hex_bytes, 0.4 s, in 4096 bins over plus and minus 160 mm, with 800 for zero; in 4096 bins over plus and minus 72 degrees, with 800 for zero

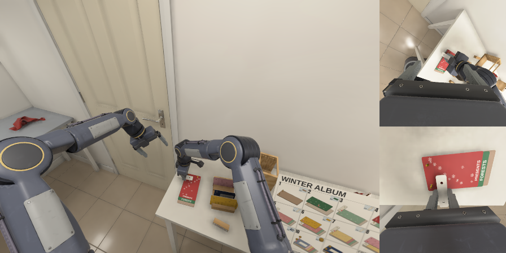R -26 729 489, 0 100 0, -26 0 -97, 23. L -168 532 508, 41 90 11, 87 -43 24, 108. Base. Camera 774, 0 61 79, 100 0 0

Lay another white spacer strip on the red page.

92C70E815800800800E238007FC7FE800800800040800800800
